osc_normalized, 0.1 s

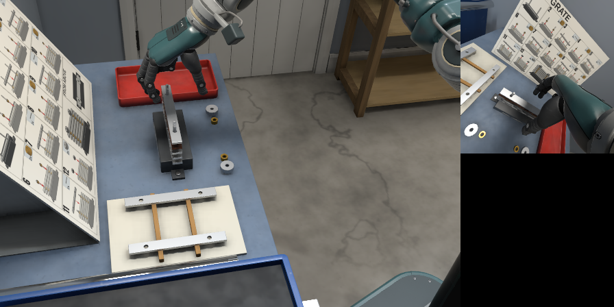R 441 -477 134, 0 0 -100, 92 -39 0, 69, tips 15 -8 124, 24 76 126, 6 76 125, -10 40 66, -21 39 59. Camera 825 211 782, -42 -56 -72, -82 57 5

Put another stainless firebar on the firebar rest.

[0.009, 0.005, -0.020, 0.000, 0.000, 0.000, -0.28, -0.001, 0.049, 0.006, 0.000, 0.052, -0.006, 0.000, 0.051, -0.006, 0.000, 0.000, 0.000, 0.000, 0.000, 0.000]
